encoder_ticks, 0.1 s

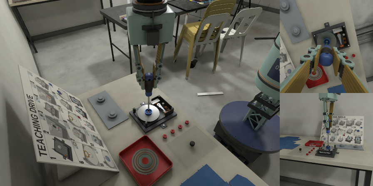R joints 11 46 82 0 52 -76, 907 -180 985, 0 0 -100, -90 43 0, 30. Torso joints 130. Base. Camera 1180 197 1360, -39 -62 -68, -84 55 -3
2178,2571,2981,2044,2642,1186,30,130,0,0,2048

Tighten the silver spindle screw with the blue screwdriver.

2179,2574,2982,2045,2639,1423,22,130,0,0,2048
